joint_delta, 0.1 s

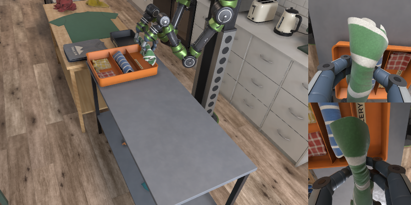R joints -24 21 129 -14 -107 -163, 512 -52 232, 6 9 -99, -100 2 -6, 5, tips 0 -12 143, 12 13 145, -12 8 144. L joints -21 20 130 -13 -108 -164, 510 70 233, 7 -9 -99, 100 3 6, 4, tips 0 11 143, 12 -6 144, -12 -13 145. Torso joints 608. Base. Camera 1139 1443 1083, -34 -67 -65, -91 41 5

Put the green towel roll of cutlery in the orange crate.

R500500500501499499495t500521489i500482492m500488495 L499499501497502500496t500481489i500511494m500518493 B500493500
